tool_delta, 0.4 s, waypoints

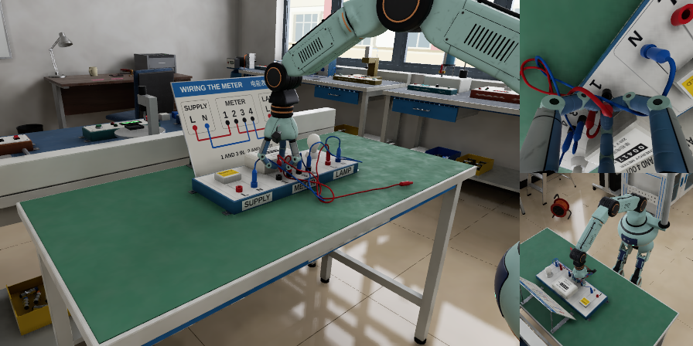R 62 355 988, 0 100 2, -76 -1 65, 11, tips 0 -14 132, 11 7 132, -11 7 132. Base. Camera 423, 1 35 94, 100 -2 0

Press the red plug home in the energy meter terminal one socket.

R504499500500501501497t500503498i499499499m502499499 B499501500
